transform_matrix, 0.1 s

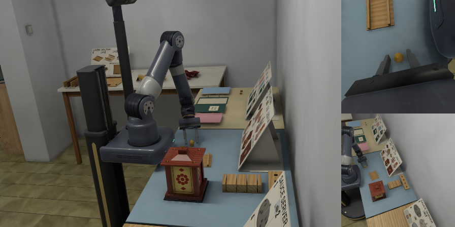R 241 181 27, 19 -56 -80, -95 -31 -1, 46. Base. Camera 695 -1394 777, -31 89 -34, 95 30 -10
matrix: 0.246 -0.951 0.188 0.241 -0.765 -0.309 -0.564 0.181 0.595 -0.005 -0.804 0.027; gripper: 0.046
base: 0.000 0.000 0.000

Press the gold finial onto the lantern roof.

matrix: 0.246 -0.951 0.189 0.241 -0.767 -0.310 -0.562 0.182 0.593 -0.007 -0.805 0.019
